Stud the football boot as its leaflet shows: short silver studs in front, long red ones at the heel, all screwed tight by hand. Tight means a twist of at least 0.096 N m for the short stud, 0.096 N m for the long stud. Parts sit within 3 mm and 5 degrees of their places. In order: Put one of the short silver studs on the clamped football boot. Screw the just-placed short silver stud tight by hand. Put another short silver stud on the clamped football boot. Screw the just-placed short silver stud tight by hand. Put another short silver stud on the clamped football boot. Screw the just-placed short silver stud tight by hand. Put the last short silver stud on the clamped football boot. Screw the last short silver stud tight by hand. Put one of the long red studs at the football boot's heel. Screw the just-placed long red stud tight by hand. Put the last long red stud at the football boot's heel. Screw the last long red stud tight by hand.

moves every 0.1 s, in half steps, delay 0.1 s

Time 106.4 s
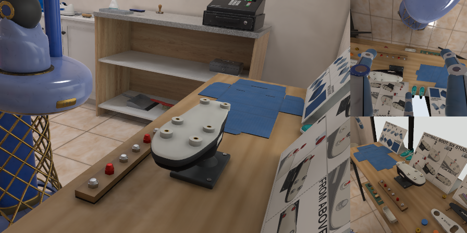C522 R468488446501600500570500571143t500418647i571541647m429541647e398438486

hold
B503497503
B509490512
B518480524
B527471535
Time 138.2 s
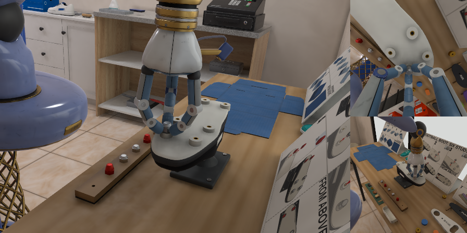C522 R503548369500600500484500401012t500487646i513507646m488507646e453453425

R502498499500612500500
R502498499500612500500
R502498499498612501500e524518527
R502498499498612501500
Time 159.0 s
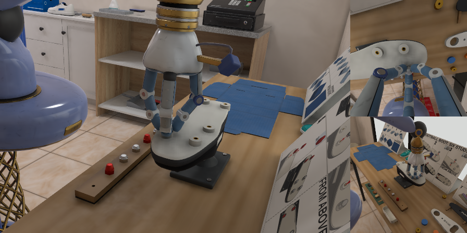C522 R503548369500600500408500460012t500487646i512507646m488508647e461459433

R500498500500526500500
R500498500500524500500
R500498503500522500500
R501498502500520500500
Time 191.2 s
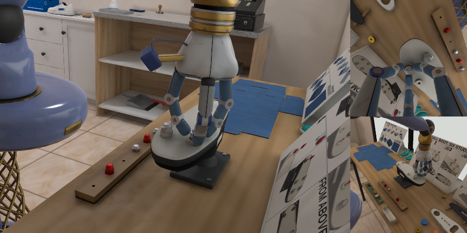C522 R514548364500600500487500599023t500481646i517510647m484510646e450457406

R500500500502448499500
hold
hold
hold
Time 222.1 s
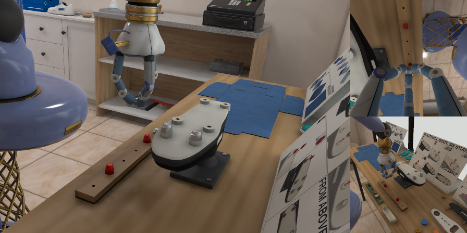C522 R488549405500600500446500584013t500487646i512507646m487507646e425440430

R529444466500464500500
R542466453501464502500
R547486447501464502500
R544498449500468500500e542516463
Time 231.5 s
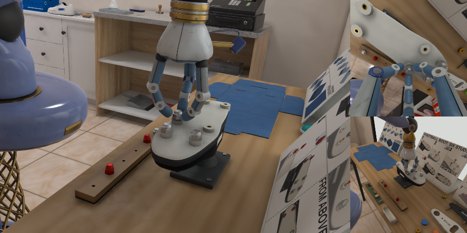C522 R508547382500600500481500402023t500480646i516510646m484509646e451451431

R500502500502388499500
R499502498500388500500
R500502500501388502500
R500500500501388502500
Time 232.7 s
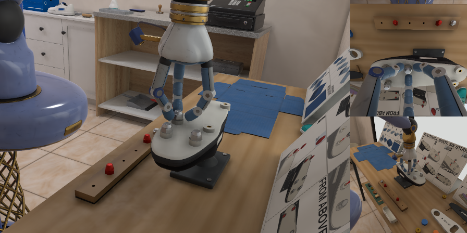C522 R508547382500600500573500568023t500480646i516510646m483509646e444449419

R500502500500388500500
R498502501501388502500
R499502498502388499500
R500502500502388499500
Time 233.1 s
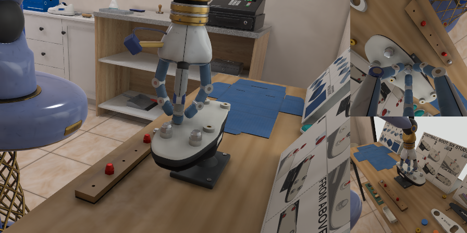C522 R508548382500600500498500600023t500480646i516510646m483509646e443449416

R500500500500406500500
R500500500500448500500
hold
hold
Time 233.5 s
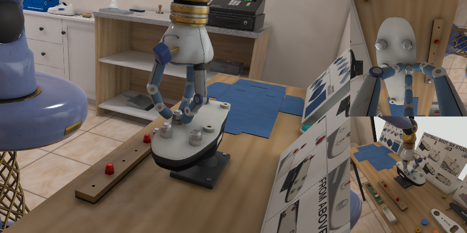C522 R508548382500600500438500579023t500480646i516510646m483509646e441449413

hold
R500500500500500500500
Rt500504500i497498500m503498500
Rt500505500m504498500
Ri497498500m504498500
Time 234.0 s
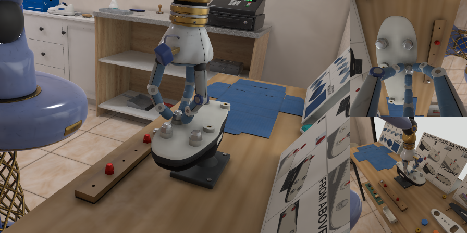C522 R508548382500600500438500578020t500482646i515509646m485509646e441449413

Rt500505500i501500500m504498500
Rt500499500i501500500m504498500
Rt500499500m504498500
Rt500503499i498498499m502499499
Rt500507497i493496497m506497496
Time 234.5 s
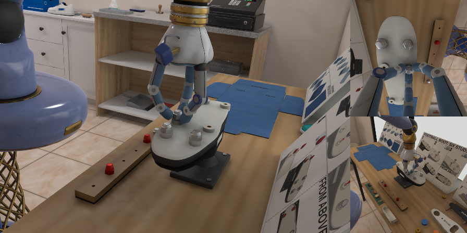C522 R508548383500600500438500578016t500484647i515509647m489507647e441449413

Rt500508497i491495496m507496495
hold
R497498500500518500500
R497498500500560500500
R497500500500596500500t500507497m508495496
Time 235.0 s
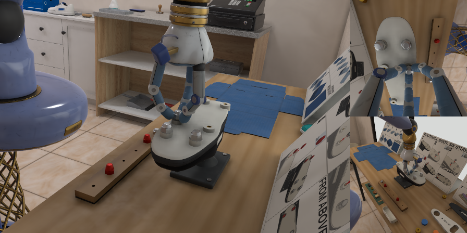C522 R508548382500600500447500585013t500486647i513508646m489506646e441449413

R497500500498612501500t500508496i492496496m509495495
R498498501498614501500t500509496i491495496m510494495
R498498501498614501500i491495495m511494494
R498498501500614500500
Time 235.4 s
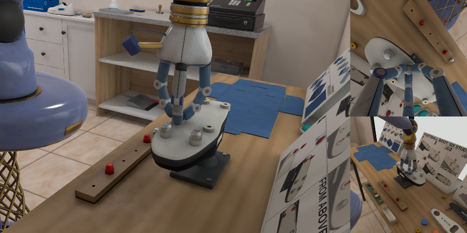C522 R508548382500600500525500597012t500486647i513508646m489506646e443449416

R498498501500612500500e512500521
R497498503500612500500
R498498504498612501500
R500498503498612501500
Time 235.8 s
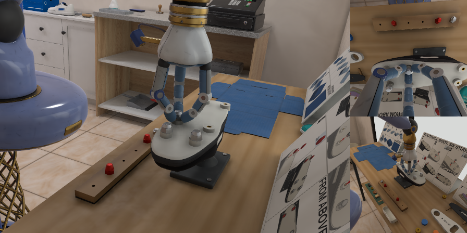C522 R508548382500600500588500547012t500486647i513508646m489506646e445449420

R500498503500614500500m510495495
R500498503500614500500m511494494
R500498503500614500500
R501498504500612500500
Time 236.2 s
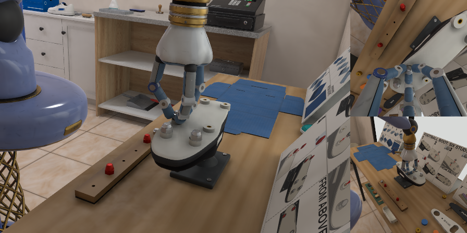C522 R507548382500600500594500465012t500486647i513508646m489506646e447450423

R501498504500612500500
R503498503498612501500m510495494
R503498503498612501500e514508527
R503498503499612498500t499509496m511494494
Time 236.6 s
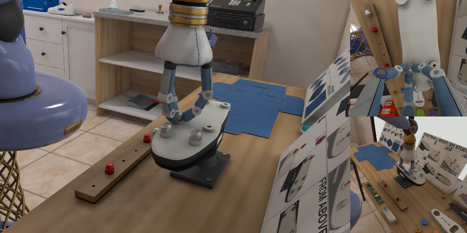C522 R507548382499600500537500407012t500487646i512509646m489507646e449451427

R501498502499614498500
R503498500498614501500
R503498500498612501500
R503498500497610500500
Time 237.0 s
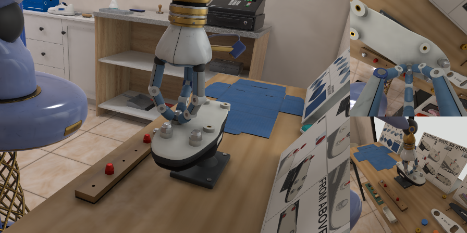C522 R507548382499600500455500411012t500487646i513509646m489507646e453452432

R502500499497612500500e519512531
R502498499500612500500
R500498500500612500500
R499500498498612501500
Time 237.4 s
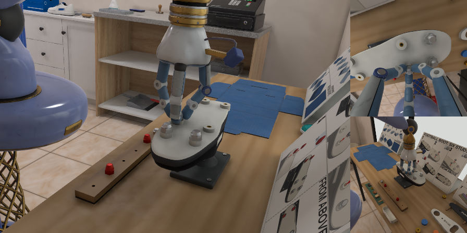C522 R508548382500600501404500473012t500487646i513509646m489507646e456455437

R499500498498612501500
R499498498498612501500
R499498498498612501500e526528533
R499498498498594501500e529532533
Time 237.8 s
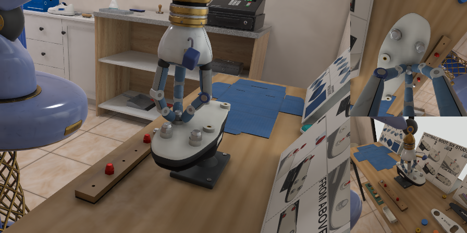C522 R508548382500600500416500554012t500487647i513508646m489507646e461459443

R497498500500550500500
R497498500500516500500
Rt499508496i492495496m510495495
Rt499509495i491495495m511494494
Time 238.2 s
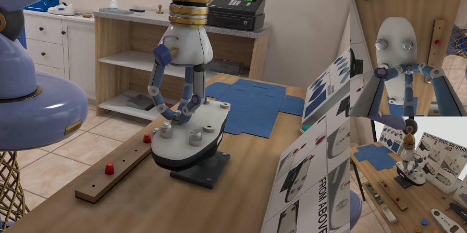C522 R508548382500600500438500579012t500487647i513508646m489507646e464463447

Rt499506497i494497497m507496496
Rt500501500i499499500m501499500
Rt500499500i501500500m499500500
Rt500499500i501501500m499501500
Rt500498499i502501499m499501499
R500500500t500498500i503502500m498501500
Rt500497500m497502500
Rt500497500i501500500m497502500
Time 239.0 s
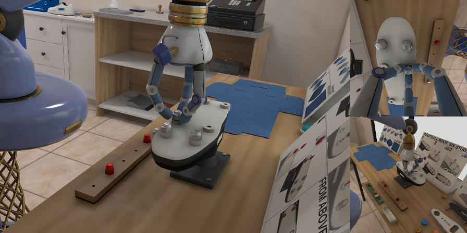C522 R507548382500600500438500579018t500483647i515510646m486508647e464463447

hold
hold
R500500500500482500500i500500501
R500500500500440500500
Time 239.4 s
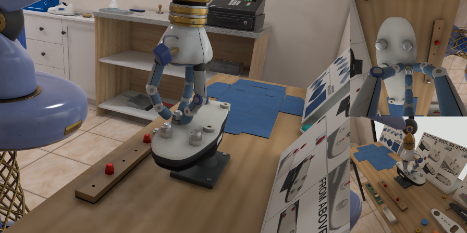C522 R507548382500600500438500578023t500480647i516510646m484510647e464463447

R500498500500404500500
R500496500502390499500
R500496500502388499500
R500496500500390500500
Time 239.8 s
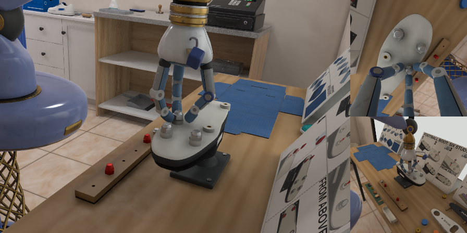C522 R508548382500600500404500529023t500480647i517510647m483510647e460459443

R500498500500388500500e482484478
R500498500502388499500
R500498500502388499500
R498500501502388499500
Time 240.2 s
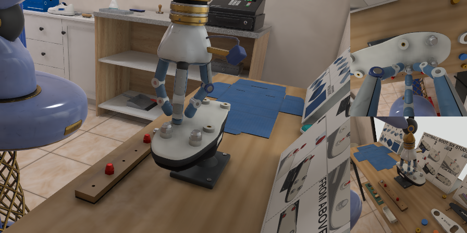C522 R508548382500600500414500448023t500480647i517510647m483510647e456455437

R500500500500388500500
R500498500500388500500
R499498498502388499500
R499500498503388500500
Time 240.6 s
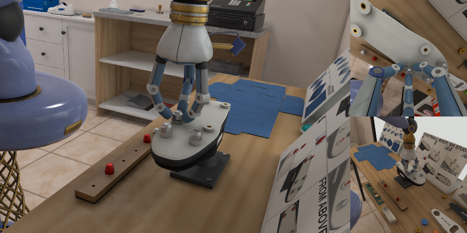C522 R508547382500600499481499402023t500480647i517510647m483510647e452452432

R500500500501388502500
R501500502500388500500
R500500500502388499500e489496486
R499500498503388500500
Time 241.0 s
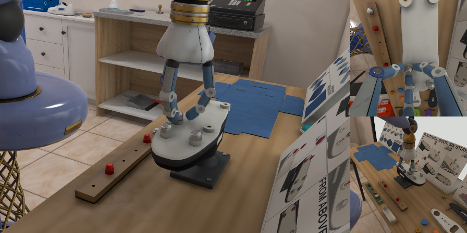C522 R508547382500600499560500420023t500480647i517510647m483510647e449450427

R500500500503388500500
R500498500502388499500
R500498500502388499500
R500500500500390500500
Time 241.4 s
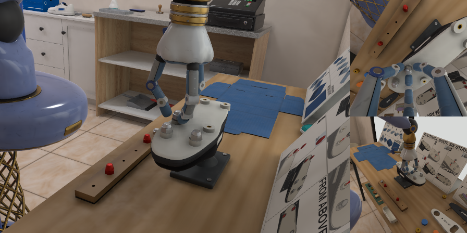C522 R508547382500600500600500492023t500480647i517510647m483510647e447450423

R500500500500388500500
R500500500502388499500
R500500500502388499500
R500500500500388500500
